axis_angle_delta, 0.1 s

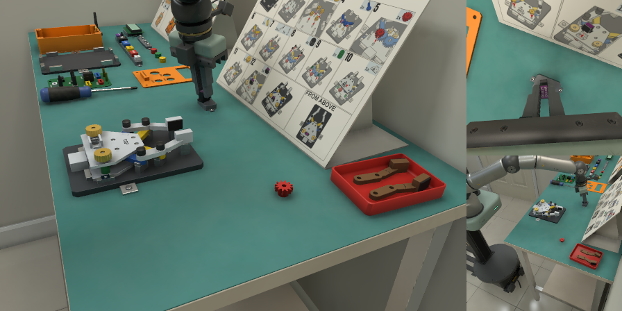R 703 341 38, 17 9 -98, 45 -89 -1, 11. Camera 410 -401 363, 38 77 -52, 90 -43 3

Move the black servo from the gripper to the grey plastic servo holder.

position: 0.0 0.0 0.0; gripper: 2.4
